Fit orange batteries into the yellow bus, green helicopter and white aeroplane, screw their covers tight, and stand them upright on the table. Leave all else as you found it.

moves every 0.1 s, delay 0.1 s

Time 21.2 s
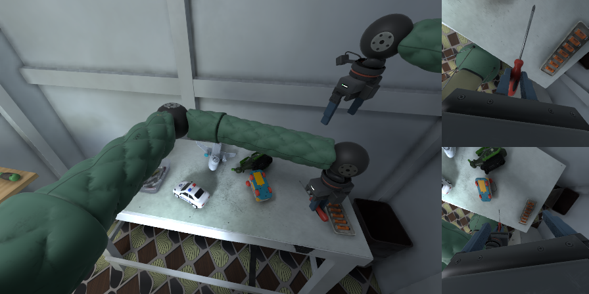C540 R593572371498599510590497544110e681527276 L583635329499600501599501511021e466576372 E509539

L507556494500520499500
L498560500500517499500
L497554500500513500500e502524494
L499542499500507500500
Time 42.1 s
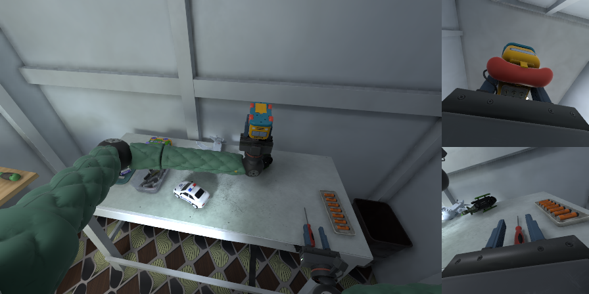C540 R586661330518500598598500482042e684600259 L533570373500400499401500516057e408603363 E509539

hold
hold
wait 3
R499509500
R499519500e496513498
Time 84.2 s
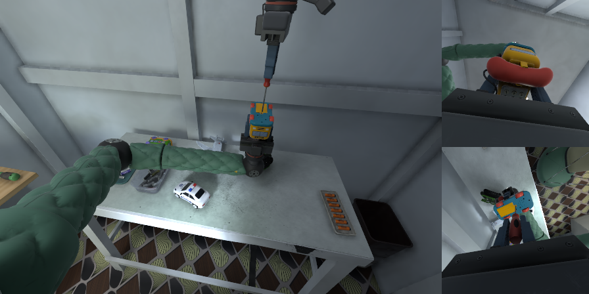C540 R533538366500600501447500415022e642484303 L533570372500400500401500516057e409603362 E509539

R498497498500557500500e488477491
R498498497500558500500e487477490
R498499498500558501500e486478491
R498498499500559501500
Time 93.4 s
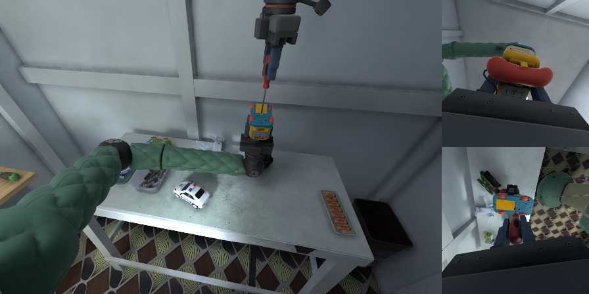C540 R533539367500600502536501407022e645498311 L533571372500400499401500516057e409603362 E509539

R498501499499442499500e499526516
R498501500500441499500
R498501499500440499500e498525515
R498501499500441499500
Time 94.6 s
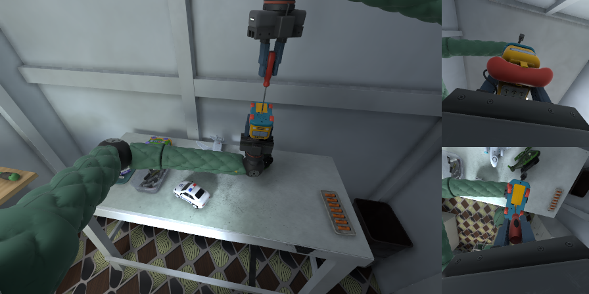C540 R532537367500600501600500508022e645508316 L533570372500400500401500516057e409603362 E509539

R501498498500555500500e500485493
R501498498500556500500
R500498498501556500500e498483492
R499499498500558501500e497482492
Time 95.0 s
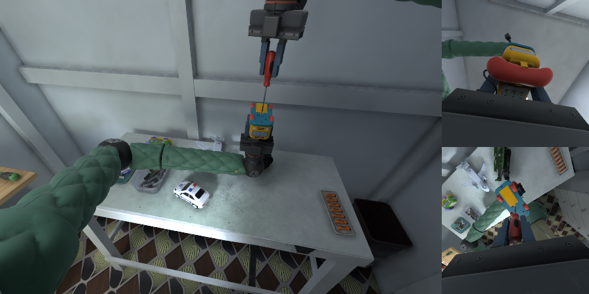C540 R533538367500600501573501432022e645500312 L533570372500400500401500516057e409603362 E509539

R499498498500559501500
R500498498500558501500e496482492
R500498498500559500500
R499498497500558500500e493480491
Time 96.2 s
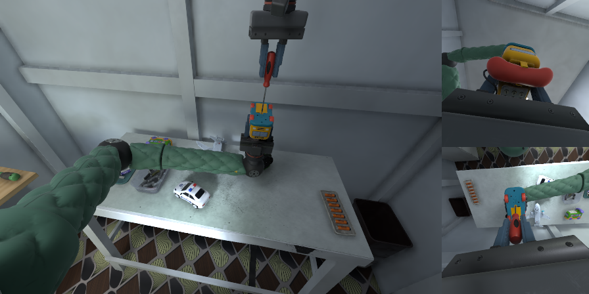C540 R532538366500600501403500524022e635468293 L533570372500400500401500516057e409603362 E509539

R498499499500558501500e479476490
R498498500500558501500
R499498500500544501500e481482493
R500498500500525500500
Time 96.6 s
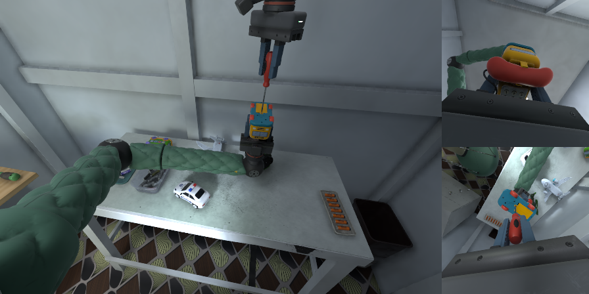C540 R532538366500600501453499588022e628457286 L533570372500400500401500516057e409603362 E509539

R500498499500510500500
hold
hold
hold
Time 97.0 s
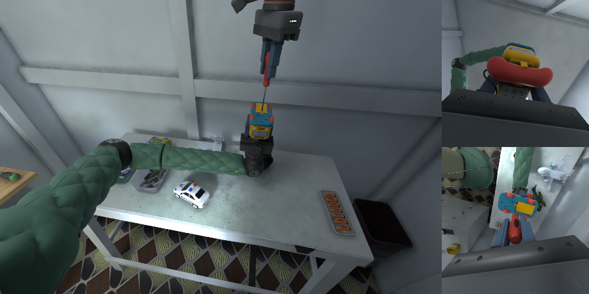C540 R532538367500600501467499594022e626455285 L533570372500400500401500516057e410603362 E509539

hold
R499502498501497500500
R499506498501490499500
R500505498500471499500
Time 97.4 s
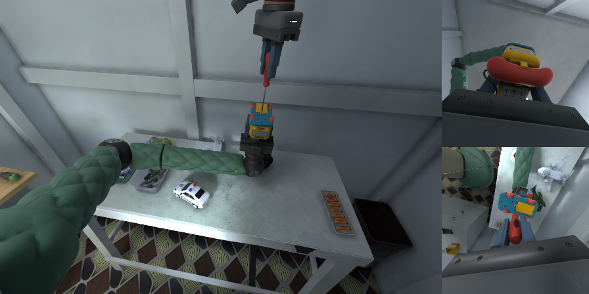C540 R532539366500600501463499593022e627456286 L533570372500400500401500516057e409603362 E509539

R500502498500452499500e517529524
R502501499500443500500
R501500498500441499500e517534525
R501500498500441499500e514532523
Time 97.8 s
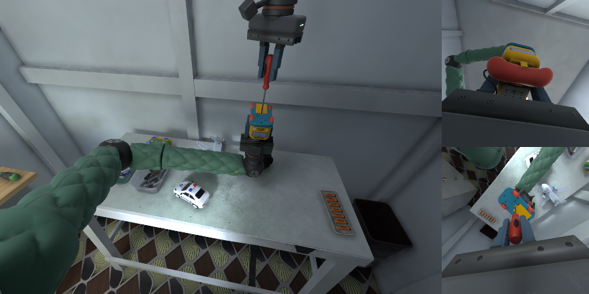C540 R532539366500600502412499547022e635468294 L533571372500400500401500516057e410603362 E509539

R500500498500441499500
R500500498500441499500e511533523
R500501499500440499500e509531521
R500500500500441499500
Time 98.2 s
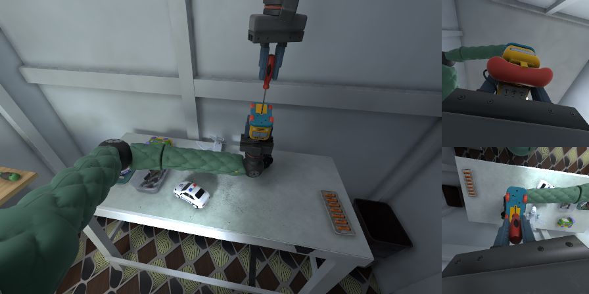C540 R532539366500600502407501463022e641479300 L533571372500400500401500516057e409603362 E509539

R500500500500440499500e506531521
R500501500500442499500
R499500499500441499500e504529519
R499500500500443499500e502526517
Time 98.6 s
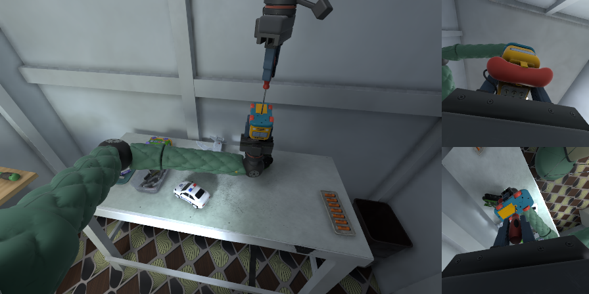C540 R533539366500600502470501405022e644491306 L533571372500400499401500516057e409603362 E509539

R499500500500443499500
R499501500500443499500e500527517
R499501500500443499500
R498500499500444499500e499525515
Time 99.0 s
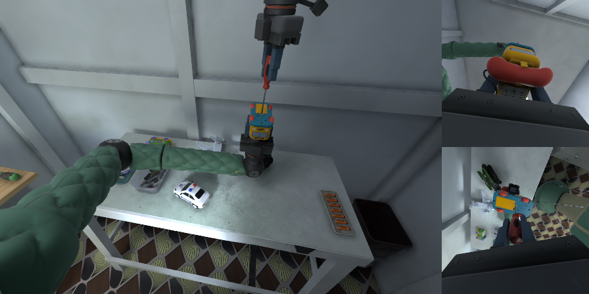C540 R533539367500600501551501414022e645500312 L533571372500400500401500516057e409603362 E509539

R498500499500444499500
R498500499500444499500e498524515
R498500499500444499500
R498500499500444499500e497522513
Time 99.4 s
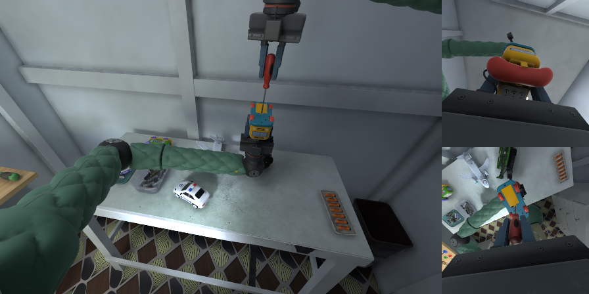C540 R532539367500600502598500481022e645508316 L533571372500400499401500516057e409603362 E509539

R498501499500444499500
R498500499500457499500
R499500499500478500500
R499500499500494500500
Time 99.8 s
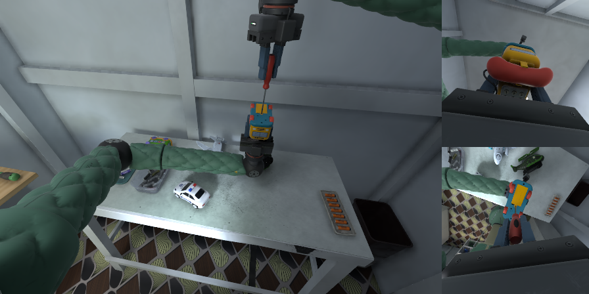C540 R532539367500600502588499548022e644515319 L533571372500400500401500516057e409603362 E509539

R499500498
hold
R499496499e497499502
R499489499
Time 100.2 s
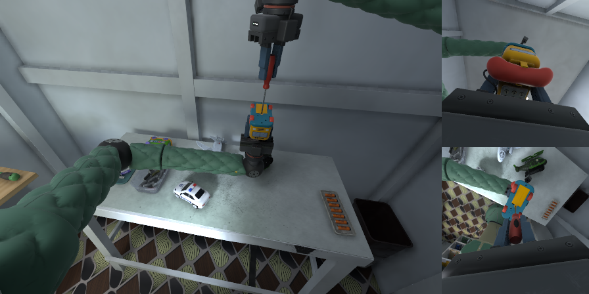C540 R532539367500600501587500550022e644514319 L533570372500400499401500516057e409603362 E509539

R502481498501501500500
R509475498502502500500e503482489
R524482498503505500500e516480476
R542501497505508501500e533500469
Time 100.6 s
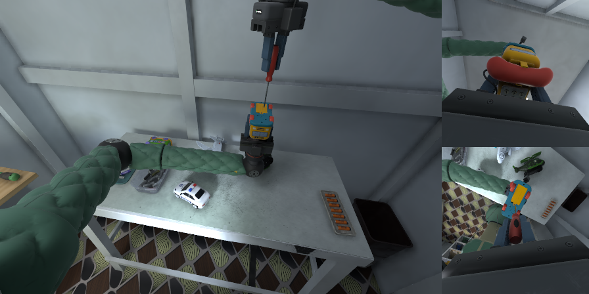C540 R535532367500600503588499548022e648506313 L533570372500400500401500516057e409603362 E509539

R554518497507510502500e543520466
R556524498508511502500
R549530499507511501500e537536473
R538541500507512501500
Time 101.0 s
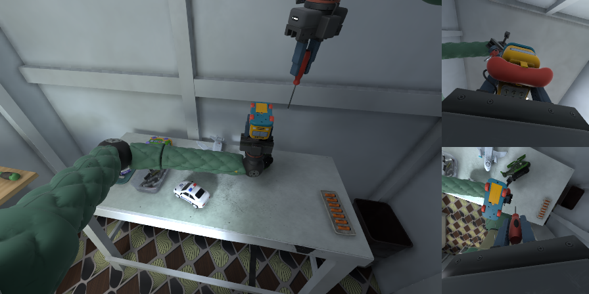C540 R557540367499599514594497534022e666517297 L533570372500400500401500516057e409603363 E509539

R528550500508511501500
R523553500508511500500
R523555499508511501500e520532479
R522554499508511501500e520531478
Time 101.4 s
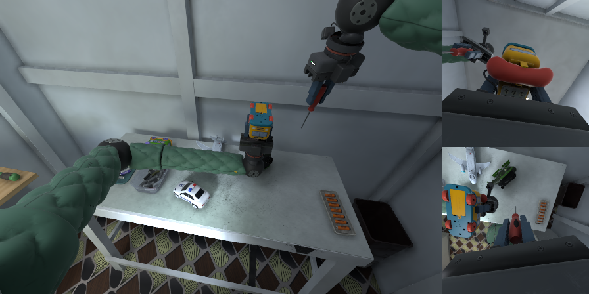C540 R570562367501597525598495517022e677531287 L533570372500400500401500516057e409603362 E509539

R523555499508511501500e517530479
R523555499507511501500
R523555499508511502500
R523556499509511501500
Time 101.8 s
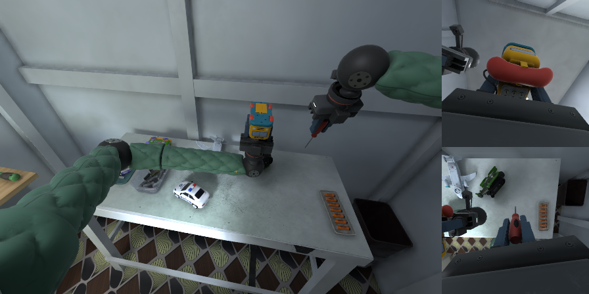C540 R581587367504593535600496499022e684544277 L533570372500400500401500516057e409603362 E509539

R520555496510510500500
R517555491513509500500e511529477
R512552485517507499500e510528475 Le504502500
R506547480520504498500
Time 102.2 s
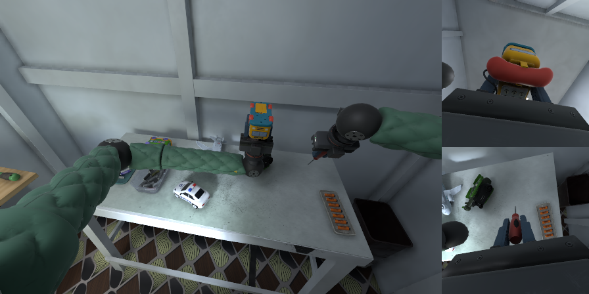C540 R590612365509586550599499485022e689556265 L533570372500400500401500516057e408603362 E509539

R501542476521502497500
R498537474522501496500
R495532474523501496500
R494529473523500496500
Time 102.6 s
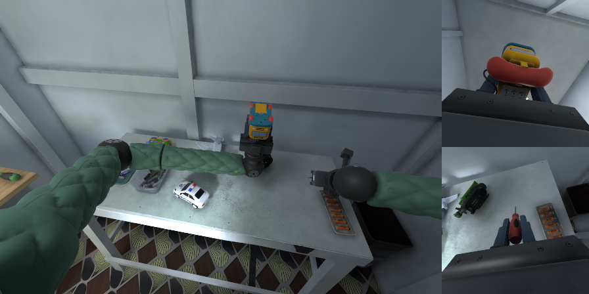C540 R590630355514566574598500481022e691570256 L533570372500400500401500516057e408603363 E509539

R493529472523500495500
R493528472523500495500e496534495
R493530470524500495500e493536499
R493529470524500495500
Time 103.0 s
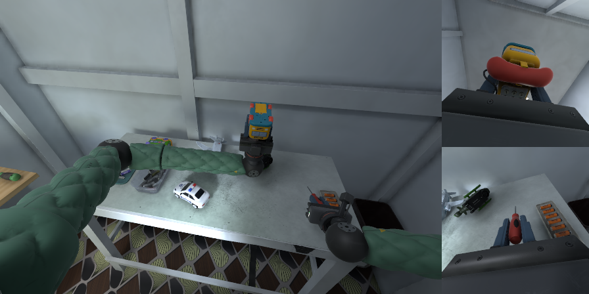C540 R588644343518537591598500481022e689586253 L533570373500400500401500516057e408603363 E509539

R493531471522500495500
R493536472521499496500
R495535478516499497500
R497531487509500498500e488524508
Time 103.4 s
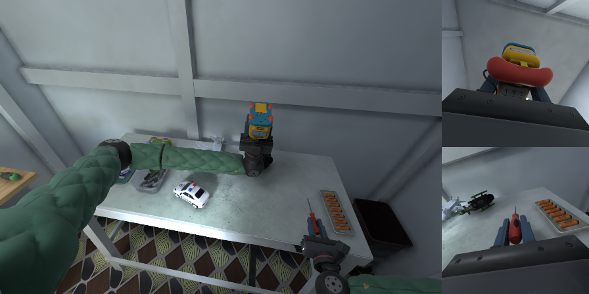C540 R586659331519505598598500481022e684602253 L533570373500400500401500516057e409603363 E509539

R498519496503500499500
R498508499
hold
hold
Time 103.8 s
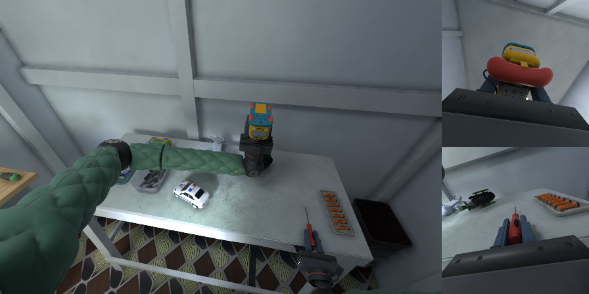C540 R585667329519500598598500481022e682606254 L533571373500400500401500516057e409603363 E509539

hold
hold
hold
R499499501
hold
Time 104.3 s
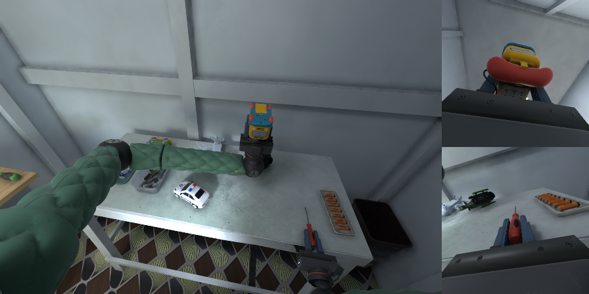C540 R585667329519500598598500481022e682606255 L533571373500400500401500516057e409603363 E509539

R499498500
hold
hold
R499499499501500500500
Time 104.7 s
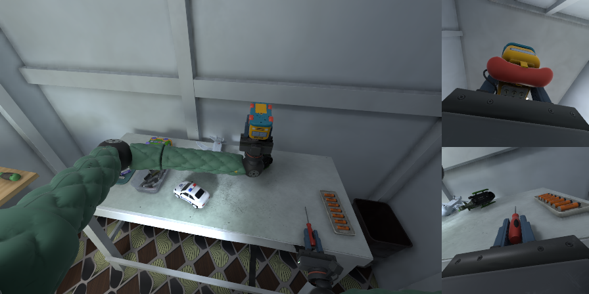C540 R585667329519500598598500481022e682606255 L533571373500400500401500516057e409603363 E509539

R500501500
R500503500
R500503500
R500504500
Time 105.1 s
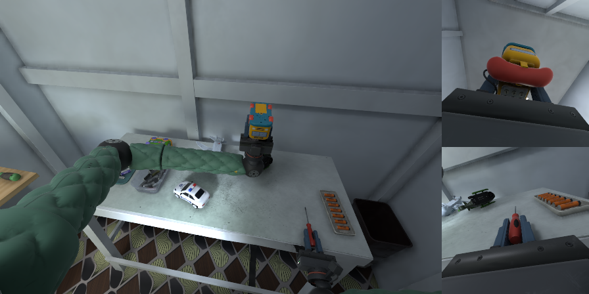C540 R585668329519500598598500481022e682607255 L533571373500400500401500516057e409603363 E509539

R501504501
R500502500
hold
hold
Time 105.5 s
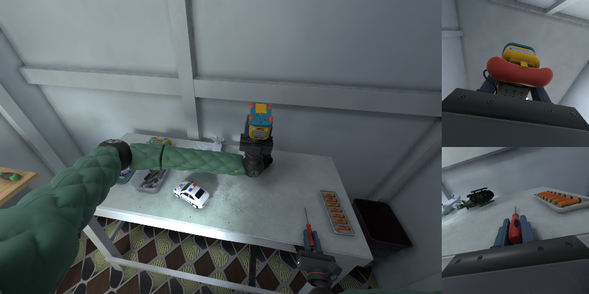C540 R586670330519500598598500481022e682607255 L533571373500400500401500516057e409603363 E509539

hold
hold
R499498499501500500520
hold
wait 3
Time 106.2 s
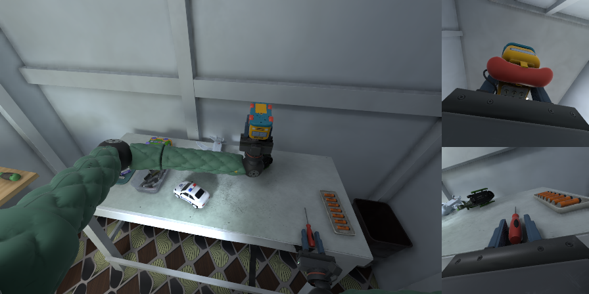C540 R586670330519499598598500481042e682607255 L533571373500400500401500516057e409603363 E509539

hold
R499485500499500500500
R500471502498500500497e508483498
R502460511492500501500e513470497
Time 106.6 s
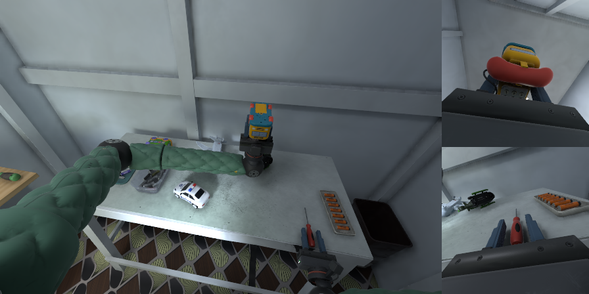C540 R586664330519501598598500481039e683604254 L533570373500400500401500516057e409603363 E509539

R502454520484500503481e515461496
R504456526479500504500e515457495
R504463527478500504500e512459500
R504466526478500504494
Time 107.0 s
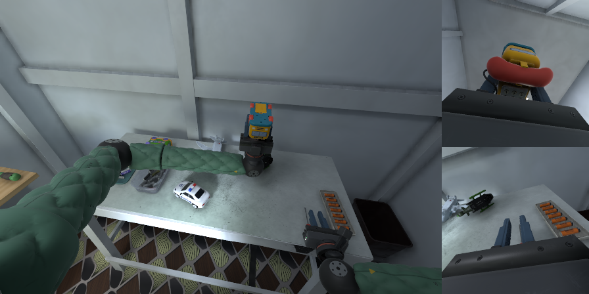C540 R588646341518529594598500481020e689586252 L533570373500400500401500516057e409603363 E509539

R503467525478500504500
R504468524478500504500
R502465523479503506500
R501461522480507508500
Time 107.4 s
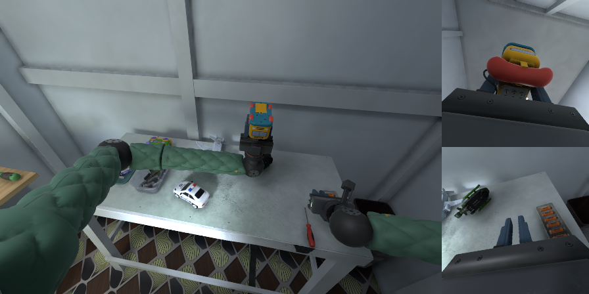C540 R590632352516558580598501480014e691572256 L533570373500400500401500516057e408603363 E509539

R497456518483514511500e493472532
R493449514489526515500e487476544
R488445509495537518500e482483552
R485445504499544519500e478488555
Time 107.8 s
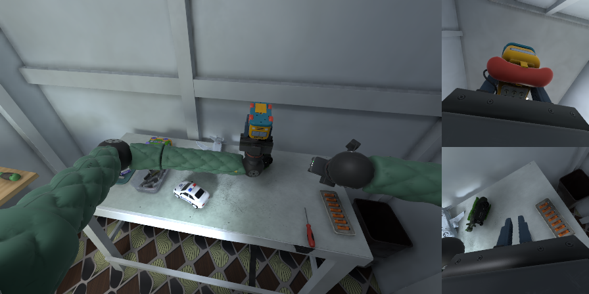C540 R588611358525575561583516446014e687561272 L533570372500400500401500516057e408603363 E509539

R484445501502548518500e472489558
R483446499503549518500e471491554
R482449500503547517500e471491548 Le503502499
R481456500502544516500e473485541 Le503501499
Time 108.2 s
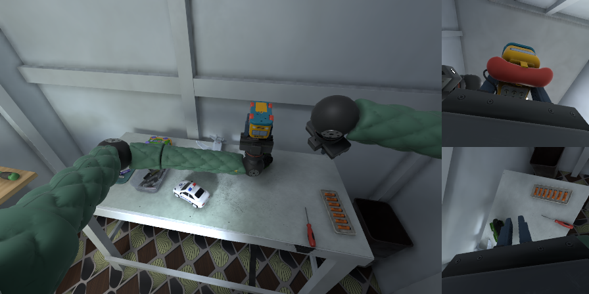C540 R581587359540583540523534409014e676555293 L533570372500400500401500516057e409603362 E509539

R478462500502541515500e477470533
R470465502503542515500e474460532
R462466505503544516500e471462532
R455468507503546518500e468476533
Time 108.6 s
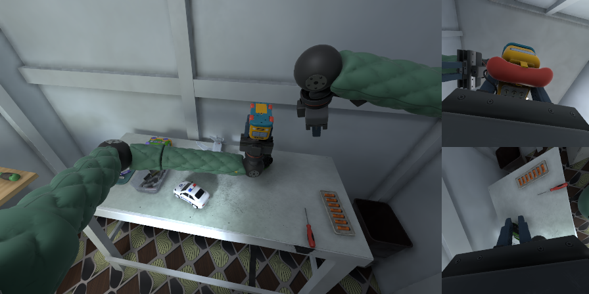C540 R569573360538591518457535417014e664540307 L533570372500400500401500516057e409603362 E509539

R450470508503547518500e468489533
R449472508503547518500e470496530
R448471509503548519500e470496527
R447474510504548519500e473496523
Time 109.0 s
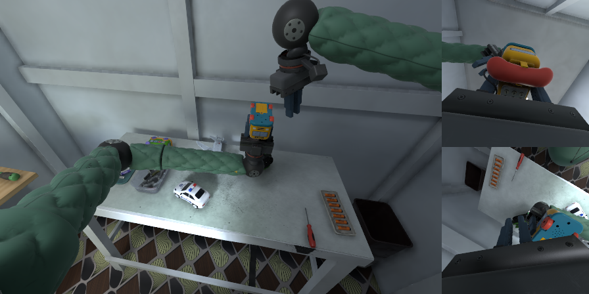C540 R548560364518598502407517469014e652534319 L533570372500400500401500516057e409603362 E509539

R450481509504545517500e478498518
R465497506502532512500e488497509
R482513503501517507500e498497501
R494515501501506503500e502498498
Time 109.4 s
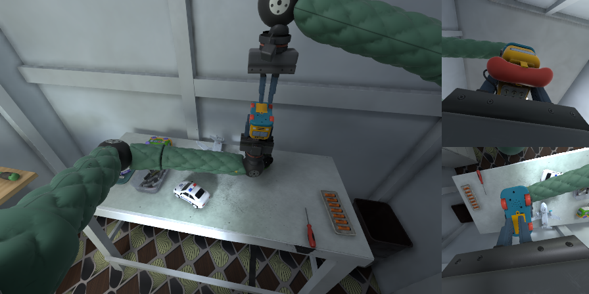C540 R533559367501600500401501516014e647531323 L533570372500400500401500516057e410603362 E509539

R499507500
hold
R500499499
hold
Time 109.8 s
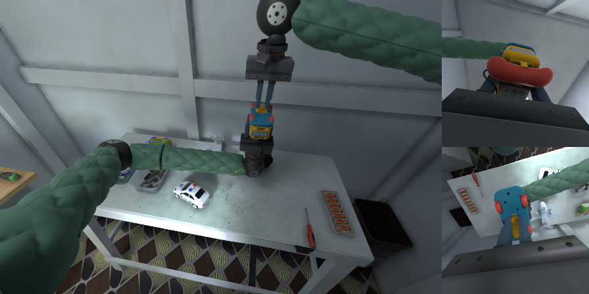C540 R532561368500600501402499517014e647530322 L533570372500400500401500516057e409603362 E509539

hold
hold
R500499498
hold
R499499498
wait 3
